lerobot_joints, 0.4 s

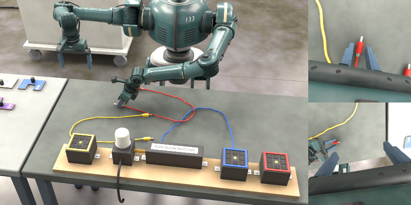R joints 127 75 -105 103 -76 109 -151, 388 -402 254, 0 0 -100, 0 -100 0, 110. L joints 84 -10 -102 78 -87 51 -14, 351 -234 21, -10 -46 -88, -98 18 1, 28. Torso joints 382. Base. Camera 1657 130 1185, -75 -12 -65, -14 99 -2
{"right_j1.pos": 127.0, "right_j2.pos": 74.9, "right_j3.pos": -104.5, "right_j4.pos": 103.1, "right_j5.pos": -75.6, "right_j6.pos": 108.5, "right_j7.pos": -150.6, "right_grip.pos": 100, "left_j1.pos": 83.7, "left_j2.pos": -10.4, "left_j3.pos": -102.3, "left_j4.pos": 78.2, "left_j5.pos": -86.5, "left_j6.pos": 50.7, "left_j7.pos": -13.8, "left_grip.pos": 25, "t1.pos": 381.6, "forward.pos": 0.0, "left.pos": 0.0, "turn_left.pos": 0.0}

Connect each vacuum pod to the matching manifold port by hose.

{"right_j1.pos": 127.0, "right_j2.pos": 74.9, "right_j3.pos": -104.5, "right_j4.pos": 103.1, "right_j5.pos": -75.6, "right_j6.pos": 108.5, "right_j7.pos": -150.7, "right_grip.pos": 100, "left_j1.pos": 82.9, "left_j2.pos": -10.9, "left_j3.pos": -102.8, "left_j4.pos": 77.1, "left_j5.pos": -87.0, "left_j6.pos": 50.1, "left_j7.pos": -14.2, "left_grip.pos": 25, "t1.pos": 381.6, "forward.pos": 0.2, "left.pos": 0.0, "turn_left.pos": 0.0}
